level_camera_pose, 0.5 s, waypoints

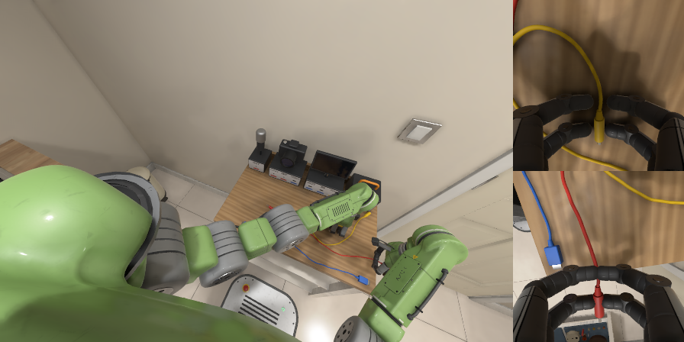R 447 699 115, -1 100 0, 53 0 84, 0, tips 19 -6 129, 18 5 129, -18 10 128, -18 -11 128. L 346 752 280, 0 100 0, 33 0 94, 14, tips 19 16 129, 18 -14 129, -18 -15 129, -18 16 129. Base. Camera 749, 0 79 61, 100 0 0
R612675279499600500553500584000t500500500i500500500m500500500r500500500 L587688320500600500533500594014t500500500i500500500m500500500r500500500 B500500500

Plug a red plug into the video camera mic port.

R612675279499600500552500585000t499524478i500466464m500465468r500535468 L587688320500600500533500594030t500508501i500492502m500490502r500510501
